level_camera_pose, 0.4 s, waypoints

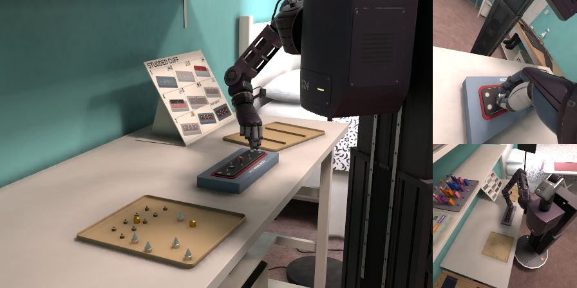R 105 414 1443, 0 100 0, 31 0 -95, 7, tips 12 30 104, 20 49 106, 6 49 104, -9 35 48, -18 35 43. Base. Camera 475, 0 27 96, 100 0 0
R526603611500600500531500405007t500500500i500500500m500500500r500500500l500500500 B500500500

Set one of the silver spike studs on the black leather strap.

R526606611499600500531500405000t501506498i499496499m500497499
